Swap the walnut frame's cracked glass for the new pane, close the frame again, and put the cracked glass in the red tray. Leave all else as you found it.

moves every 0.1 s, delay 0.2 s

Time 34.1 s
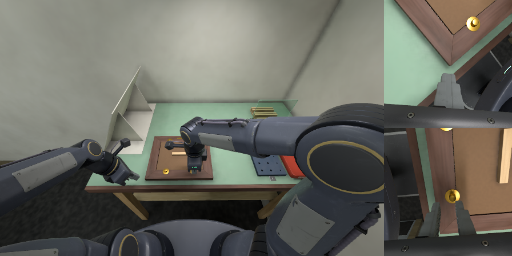C546 R501633321500600500499500600022e547532274 L446634313535593515568486428000e422534241 E500546

L533500504507517494500
L534500503507517494500
L534500503507517493500
L533499503506517493500
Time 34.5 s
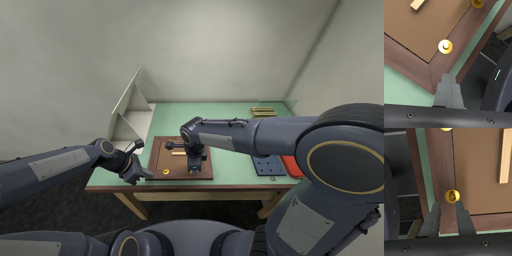C546 R501633321500600500499500600022e547532274 L460634315547588513547488412000e420534248 E500546

L534499503507517493500
L533499503507517494500
L534500503507517494500
L532500503506516494500
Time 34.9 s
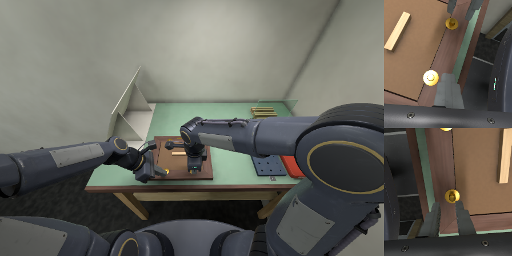C546 R501633321500600500499500600022e547532274 L473635317557582508523493403000e419534257 E500546

L520499501504511495500
L508499499
hold
hold
